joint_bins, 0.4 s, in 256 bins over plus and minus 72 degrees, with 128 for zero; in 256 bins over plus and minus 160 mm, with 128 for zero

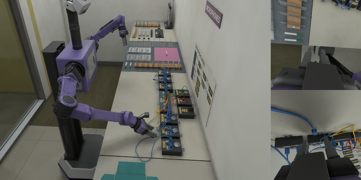R joints 113 82 38 112 -133 -19 -128, 552 -362 46, 73 22 -64, -29 96 0, 50. L joints 132 117 83 119 -19 -148 67, 310 490 263, 20 -22 -96, -6 -98 21, 28. Torso joints 726. Base. Camera 505 -1312 951, -5 84 -54, 100 6 0

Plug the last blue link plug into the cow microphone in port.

117 125 134 125 111 131 143 92 128 128 128 128 128 128 128 75 128 128 128 128
